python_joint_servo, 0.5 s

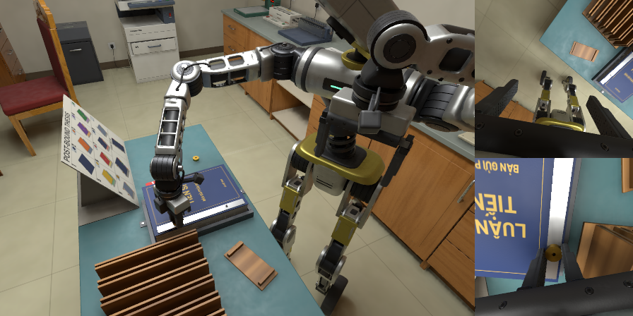R joints 85 41 -110 77 -89 66 -136, 509 -259 80, 0 0 -100, 13 99 0, 24. L joints 129 35 -99 101 -56 98 -115, 383 128 433, 0 0 -100, 0 -100 0, 110. Torso joints 478. Base. Camera 802 208 755, -60 -48 -64, -63 77 1
right.servo_j([1.482, 0.709, -1.921, 1.347, -1.545, 1.159, -2.368])
right.gripper.move(0.024)
left.servo_j([2.251, 0.617, -1.722, 1.756, -0.983, 1.715, -2.001])
left.gripper.move(0.110)
torso.move(0.478)
base.move(0.000, 0.000, 0.000)

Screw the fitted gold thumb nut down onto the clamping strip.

right.servo_j([1.497, 0.708, -1.945, 1.350, -1.530, 1.145, -1.186])
right.gripper.move(0.000)
left.servo_j([2.251, 0.616, -1.721, 1.754, -0.982, 1.717, -2.002])
